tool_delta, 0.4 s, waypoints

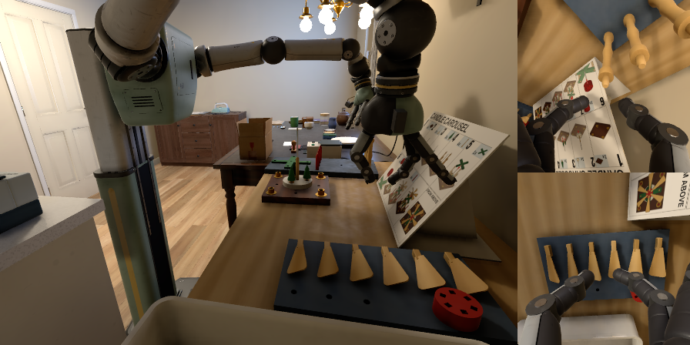R 219 167 452, 3 99 15, 97 0 -22, 21, tips 0 -20 145, 23 100 132, 0 19 147, -23 99 132. L 421 165 983, 16 92 -37, 89 3 46, 34, tips 0 27 145, 23 -103 129, 0 -25 147, -23 -103 129. Base. Camera 371, -2 32 95, 100 5 0

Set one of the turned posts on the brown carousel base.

R500500500500500500499t500500500i500503497m500500500r500504496 L523500542500499499501t500501500i500500500m500500500r500500500 B500500500
